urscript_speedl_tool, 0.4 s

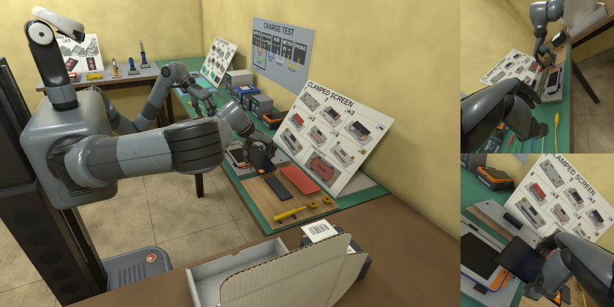R 101 522 775, 1 100 -1, 93 0 37, 67, tips 17 5 123, 27 88 125, 6 88 125, -13 41 57. L -110 478 1047, 22 97 -6, -82 21 54, 40, tips 17 -18 123, 26 -75 125, 6 -75 124, -13 -41 67. Base. Camera 1398, 0 55 84, 100 0 0

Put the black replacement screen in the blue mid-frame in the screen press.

speedl(in_tool([0.213, -0.039, -0.002, 0.00, 0.00, 0.00]), a=5) # right
rq_move(117) # right
set_thumb([0.000, 0.000, 0.000]) # right
set_index([0.000, 0.000, 0.000]) # right
set_middle([0.000, 0.000, 0.000]) # right
set_ring([0.000, 0.000, 0.000]) # right
speedl(in_tool([0.000, 0.000, 0.000, 0.00, 0.00, 0.00]), a=5) # left
rq_move(148) # left
set_thumb([0.000, 0.000, 0.000]) # left
set_index([0.000, 0.000, 0.000]) # left
set_middle([0.000, 0.000, 0.000]) # left
set_ring([0.000, 0.000, 0.000]) # left
set_base([0.000, 0.000, 0.000])
